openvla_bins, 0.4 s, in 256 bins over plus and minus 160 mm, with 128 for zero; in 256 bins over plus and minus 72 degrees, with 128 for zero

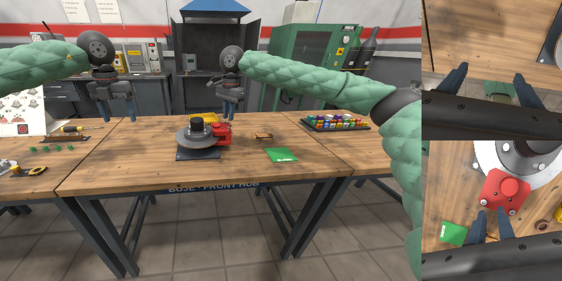R 73 -100 639, 0 85 53, -66 -39 63, 20. L -320 -79 541, 0 85 53, 100 -2 3, 80. Base. Head -6 31. Camera 409, 0 -85 -53

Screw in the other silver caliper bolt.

129 135 123 128 61 87 46 128 128 128 128 128 128 186 128 128 128 128 128
